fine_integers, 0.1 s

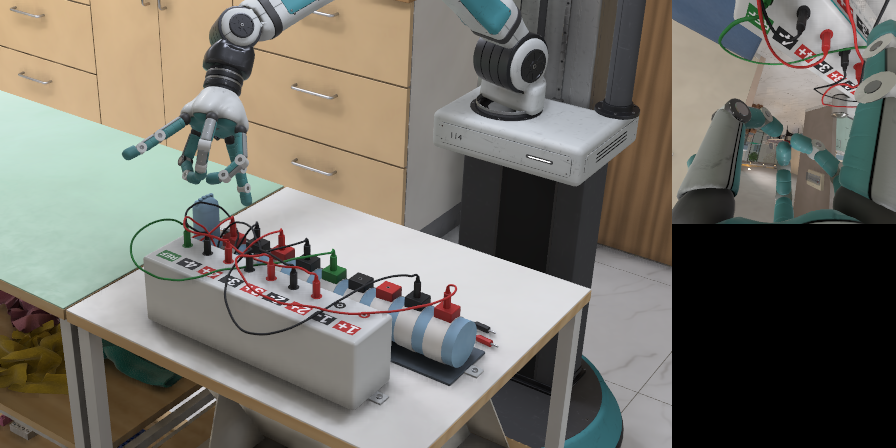R 845 -111 267, 64 25 -73, 15 89 43, 16, tips 0 -16 132, 112 -36 130, 9 13 132, -10 13 132, -110 -36 132. Base. Camera 1972 957 1006, -72 -52 -46, -59 81 1
84474,-11097,26678,3795,24098,4844,1609,0,-1582,13169,11153,-3591,13023,944,1293,13190,-984,1299,13159,-11009,-3560,13175,0,0,0

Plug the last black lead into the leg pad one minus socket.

81884,-12512,26228,9077,23802,6071,1760,0,-1665,13240,11273,-3604,12900,1014,1342,13265,-1065,1349,13229,-11409,-3660,12775,-4,-3,1
